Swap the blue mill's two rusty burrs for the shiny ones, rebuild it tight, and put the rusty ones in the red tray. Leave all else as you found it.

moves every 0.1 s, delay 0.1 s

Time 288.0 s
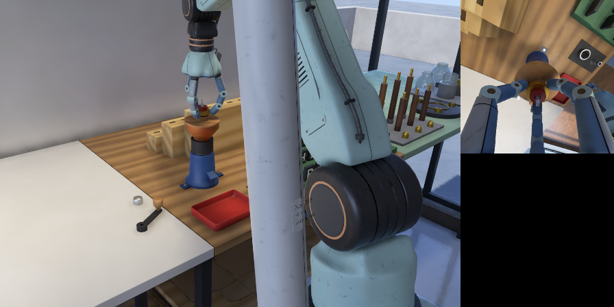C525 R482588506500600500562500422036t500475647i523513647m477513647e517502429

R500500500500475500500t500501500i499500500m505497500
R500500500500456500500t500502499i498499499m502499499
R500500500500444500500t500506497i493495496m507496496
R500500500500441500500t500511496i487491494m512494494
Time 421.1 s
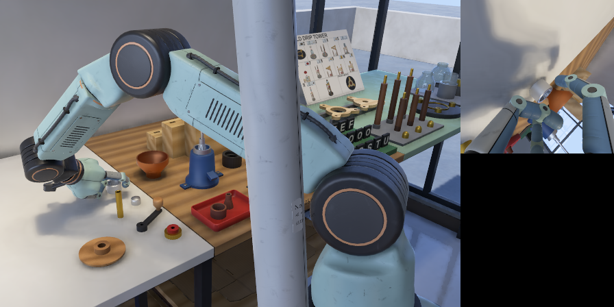C525 R424636485529567569526426561057t500528602i536521646m464520647e469537418

R502473502485500506500
R502473502482500507500
R501482501488500505500
hold
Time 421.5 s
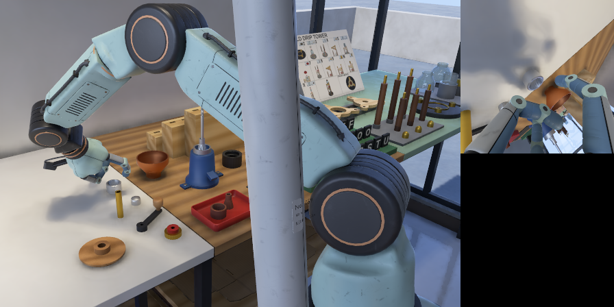C525 R425626485522582553532443575057t500528602i536521646m464520647e477527420

R500500500499500500500
hold
hold
R500496500494500502500t500490517i490495500m509495500
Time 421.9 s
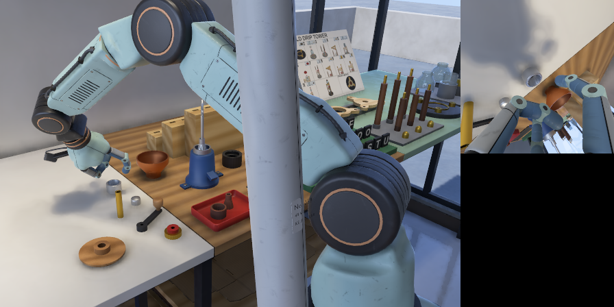C525 R425625485522583551532444577057t500528602i536521646m464520647e477526420

R501492501488500504500t500456540i493496500m507496500
R501490502487500506500t500448539
R501491502489500505500t500457523
R500495501494500503500t500476507
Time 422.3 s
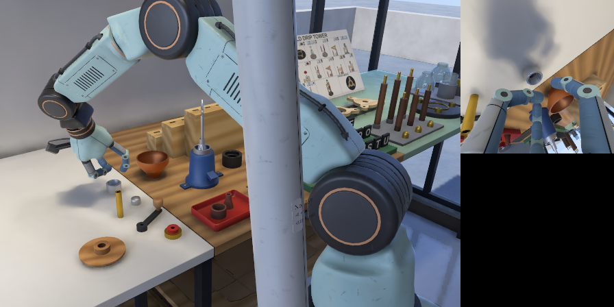C525 R425622485516591538535458584039t500484642i529517646m471516647e481523423

R500499500498500501500t500489502
hold
hold
hold
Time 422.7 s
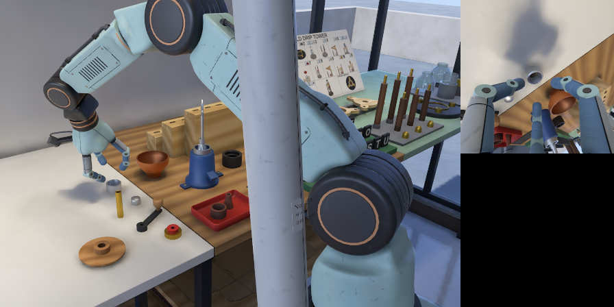C525 R425622485515593535536462585050t500467646i529517646m471516647e482523423

R500494500
R500490500
R500498500
R500509500
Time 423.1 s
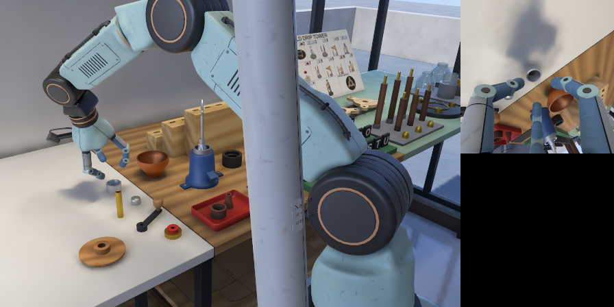C525 R425620485515592535536462585050t500467646i529517646m471516647e482522423

R500517500
R500517500
R500511500
R500504500
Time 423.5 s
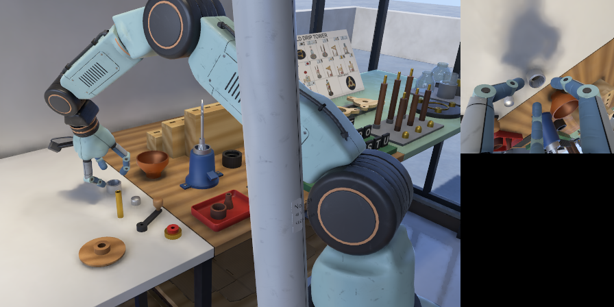C525 R425626485515592535536462585050t500467646i529517646m471516647e481525424

hold
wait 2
Rt500512500i505503500m495504500
hold
hold
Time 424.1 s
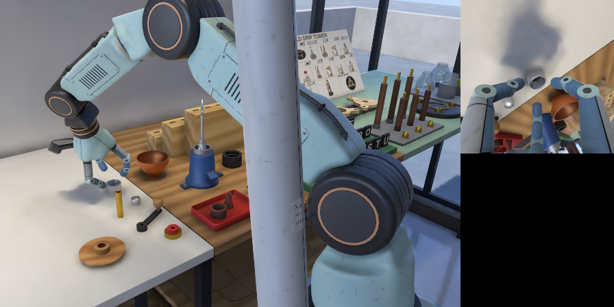C525 R425626485515592535536462585049t500474647i531518646m469518647e481525424

Rm498501500
hold
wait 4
R499505501
R498511501
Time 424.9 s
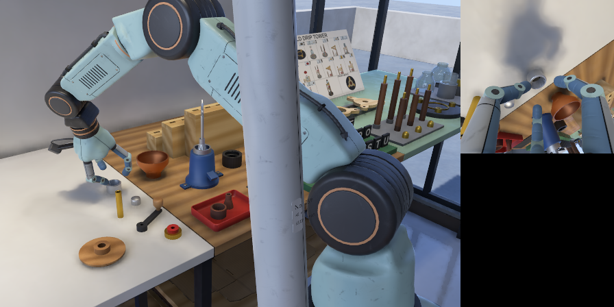C525 R425626485515592535536462585050t500479646i534520646m466520647e480526424

R498515500
R499515500
R500514500
R501512500
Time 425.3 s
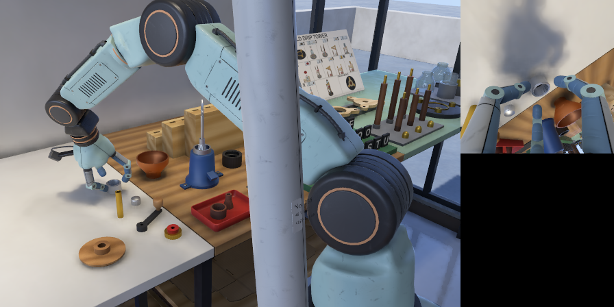C525 R424632485515592535536462585050t500479646i534520646m466520647e478529425

R500508500
hold
R500501500t500499501
Rt500497502
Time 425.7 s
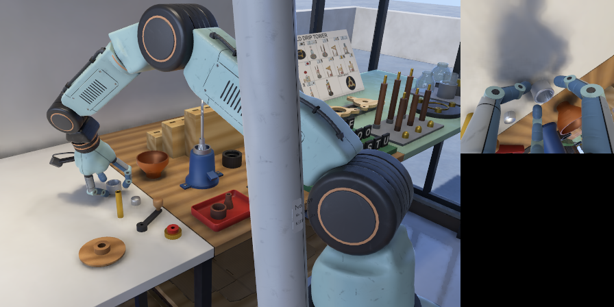C525 R424635485515593535536462585049t500480646i534520646m466520647e478530426

Rt500496502
Rt500495502
Rt500493502
hold
Rt500495501i491495500m509495500
Rt500497501i494496503m506496503
Ri494496502m507496502
Ri492496501m508495500
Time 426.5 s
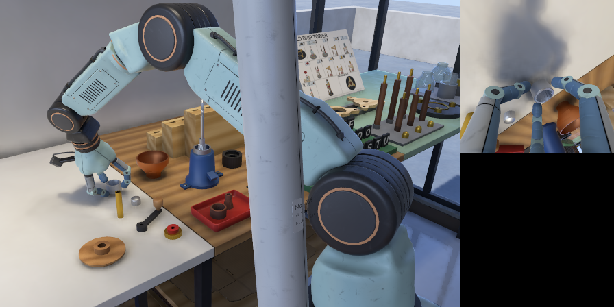C525 R424635485515593535536462585042t500480646i529517648m472517649e478530426

Ri490494499m511494498
Rt500496502i490494499m511494498
Ri489494498m511495498
Rt500496502i488495498m513496498
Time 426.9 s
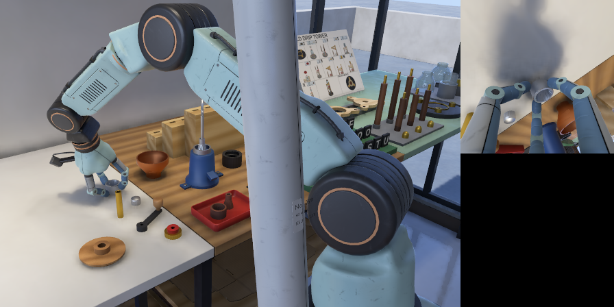C525 R424634486515592535536462585034t500479647i525512650m476512649e478530426

Ri488496497
Rt500496501m513497497
hold
Rt500497499
hold
R500501500
R501495500t500504500
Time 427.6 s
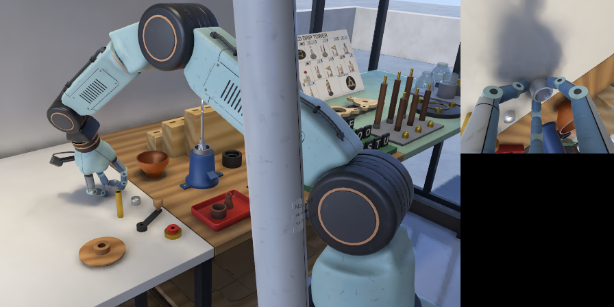C525 R424634486515592535536462585035t500477646i525512650m476512650e478530425

R503486501
R512473504t500502501
R523463507i487499497
R532454510t500499500
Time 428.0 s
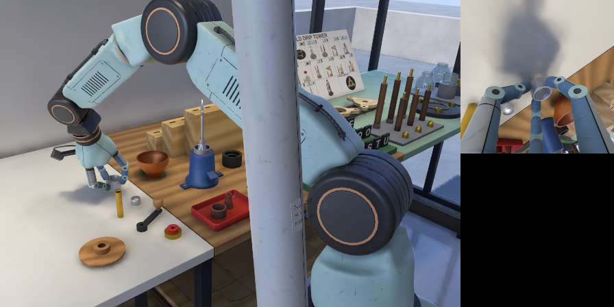C525 R428626487515592535536462585033t500480647i526510650m477511650e484522424

R537450511
R539450512499501499500
R540449512
R540451512
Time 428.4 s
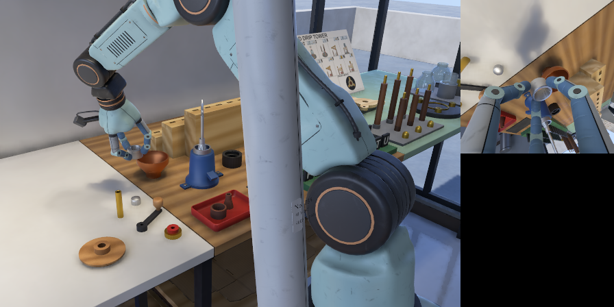C525 R444605491515593535536462585033t500479647i525511650m477511650e498507421

R541451513
R542451514
R541454513
R543456513
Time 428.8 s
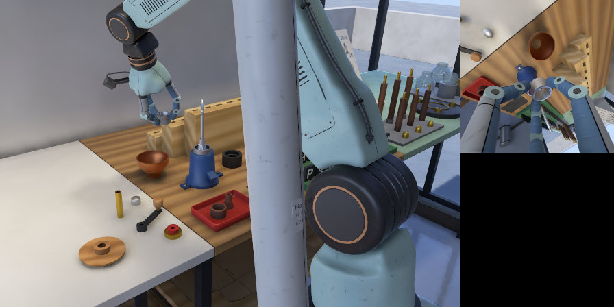C525 R461584497515593534536462585033t500479647i525511650m477511650e511496416

R541462512
R535476511
R527492509
R516515506
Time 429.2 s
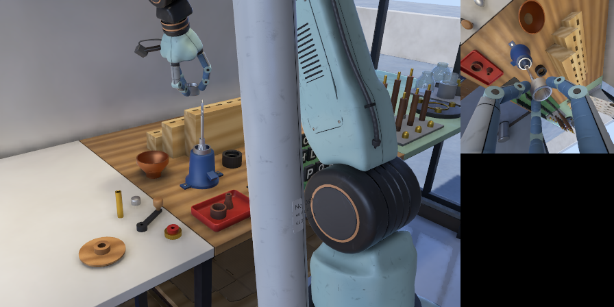C525 R478571502515593535536462585033t500479646i525511650m477511650e519492412

R506535503
R501551501
R499559500
R499557500
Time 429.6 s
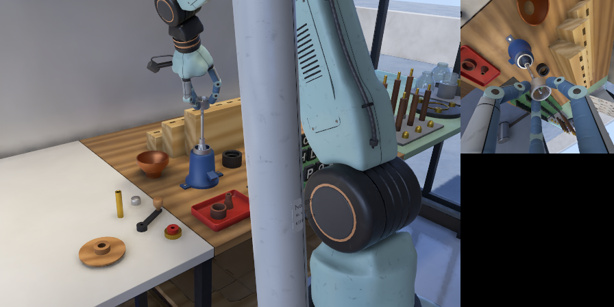C525 R481587503515593534536462585033t500479646i525511650m477510650e516495417

R500549500
R500534499
R500520499
R500509500
